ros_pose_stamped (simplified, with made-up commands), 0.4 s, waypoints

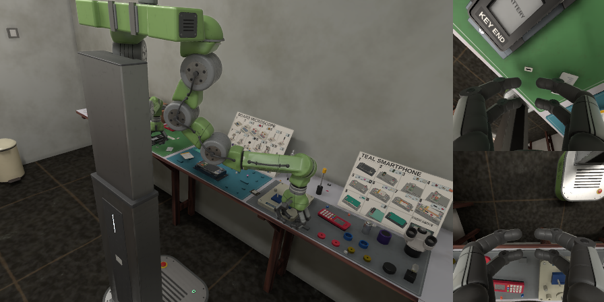R 250 -525 99, 0 0 -100, -1 100 0, 18, tips 18 -17 131, 18 17 131, -18 17 130, -18 -17 130. L 390 466 35, -6 -9 -99, 78 -62 1, 20, tips 19 18 131, 18 -18 131, -18 -18 131, -18 19 131. Base. Camera -580 -835 807, 71 55 -45, 64 -77 7
right_pose: {position: {x: 0.2497, y: -0.5253, z: 0.0994}, orientation: {x: -0.004, y: 1.000, z: 0.001, w: 0.001}}
right_gripper: {position: 0.0176}
right_thumb: {thumb_x: 0.0184, thumb_y: -0.0169, thumb_z: 0.1306}
right_index: {index_x: 0.0184, index_y: 0.0167, index_z: 0.1306}
right_middle: {middle_x: -0.0184, middle_y: 0.0168, middle_z: 0.1305}
right_ring: {ring_x: -0.0184, ring_y: -0.0168, ring_z: 0.1305}
left_pose: {position: {x: 0.3904, y: 0.4656, z: 0.0346}, orientation: {x: 0.899, y: 0.434, z: -0.047, w: 0.027}}
left_gripper: {position: 0.0204}
left_thumb: {thumb_x: 0.0186, thumb_y: 0.0180, thumb_z: 0.1310}
left_index: {index_x: 0.0184, index_y: -0.0184, index_z: 0.1305}
left_middle: {middle_x: -0.0184, middle_y: -0.0180, middle_z: 0.1306}
left_ring: {ring_x: -0.0184, ring_y: 0.0185, ring_z: 0.1307}
base: {forward: 0.0000, left: 0.0000, turn_left: 0.000}

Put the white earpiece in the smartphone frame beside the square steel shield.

right_pose: {position: {x: 0.2494, y: -0.5261, z: 0.0990}, orientation: {x: -0.004, y: 1.000, z: 0.002, w: 0.000}}
right_thumb: {thumb_x: 0.0184, thumb_y: -0.0165, thumb_z: 0.1304}
right_index: {index_x: 0.0184, index_y: 0.0164, index_z: 0.1302}
right_middle: {middle_x: -0.0184, middle_y: 0.0169, middle_z: 0.1304}
right_ring: {ring_x: -0.0184, ring_y: -0.0169, ring_z: 0.1304}
left_pose: {position: {x: 0.3932, y: 0.4713, z: 0.0027}, orientation: {x: 0.916, y: 0.398, z: -0.046, w: 0.021}}
left_index: {index_x: 0.0184, index_y: -0.0185, index_z: 0.1310}
left_middle: {middle_x: -0.0184, middle_y: -0.0181, middle_z: 0.1305}
left_ring: {ring_x: -0.0184, ring_y: 0.0187, ring_z: 0.1306}
base: {forward: 0.0000, left: 0.0001, turn_left: 0.000}
